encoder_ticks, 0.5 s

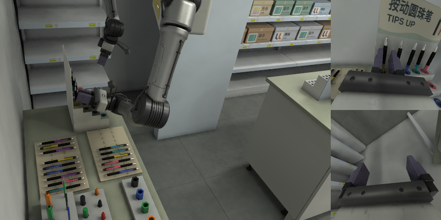R joints 64 48 -125 128 19 -71 114, 303 -220 143, 31 -4 -95, 13 99 0, 94. L joints 15 34 -83 94 -91 -90 -61, 378 170 174, 94 9 34, 9 -100 0, 17. Torso joints 566. Base. Camera 249 1186 871, -17 -79 -59, -98 12 12
2780,2593,624,3508,2270,1244,3343,94,2218,2435,1105,3115,1009,1027,1352,17,566,0,0,2048

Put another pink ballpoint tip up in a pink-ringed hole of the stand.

2781,2593,624,3509,2271,1244,3343,94,2209,2450,1088,3138,1014,1009,1345,17,566,0,0,2048
